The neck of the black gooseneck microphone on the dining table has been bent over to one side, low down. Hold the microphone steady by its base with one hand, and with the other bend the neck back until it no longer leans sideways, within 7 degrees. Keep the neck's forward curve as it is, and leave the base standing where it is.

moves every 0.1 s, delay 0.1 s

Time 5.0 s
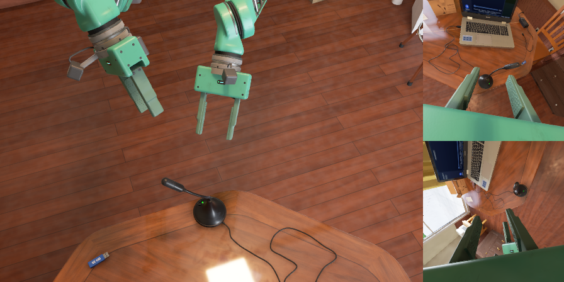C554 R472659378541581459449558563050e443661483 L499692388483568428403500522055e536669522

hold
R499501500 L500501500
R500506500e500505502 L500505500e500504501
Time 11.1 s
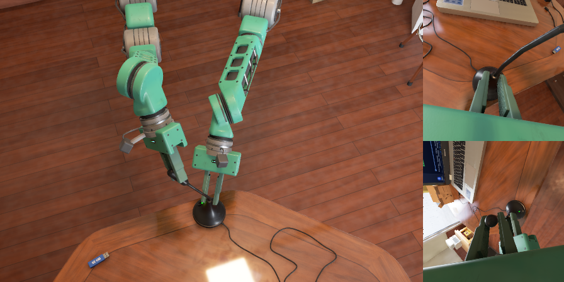C554 R482715374530579446442560555018e449715486 L496748375484567428402500522018e533701512

R509495511488501510500
R510495511488501510500
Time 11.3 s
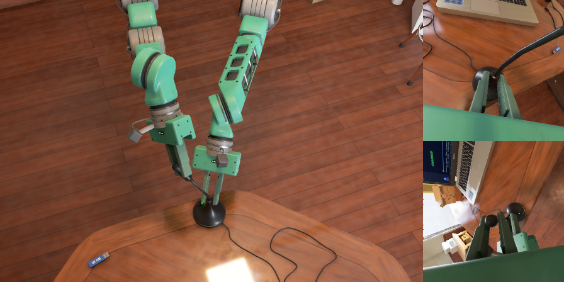C554 R484714376523575439437560550018e452718490 L496748375484567428402500522018e533701512

R510496511489500510500
R510497510489500510500
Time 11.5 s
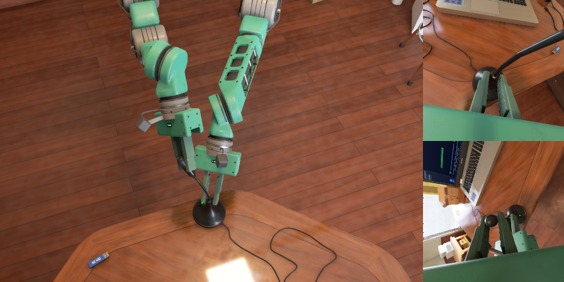C554 R486713379517571432433559545018e453722495 L496748375484567428402500522018e533701512

R508498508491500508500
R506499506494500505500
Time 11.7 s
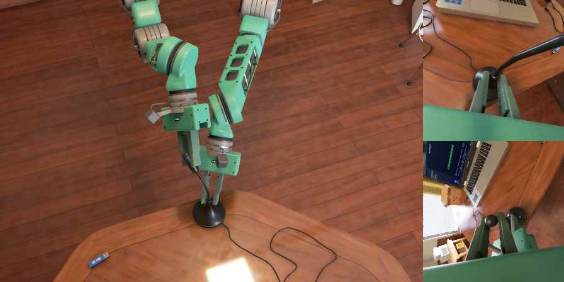C554 R488712381511565425428557539018e455725501 L496748375484567428402500522018e533702512

R503499503
hold
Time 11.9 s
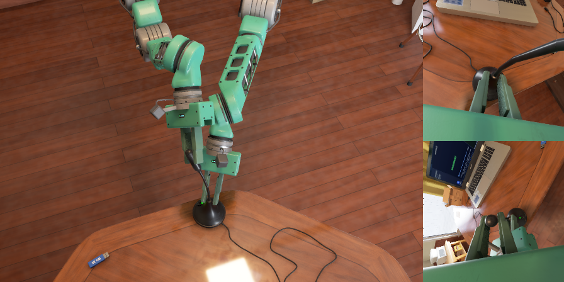C554 R489712382509564424427556538018e456726502 L496748375484567428402500522018e533702512

hold
R500500500500500500522 L501503501501500499522
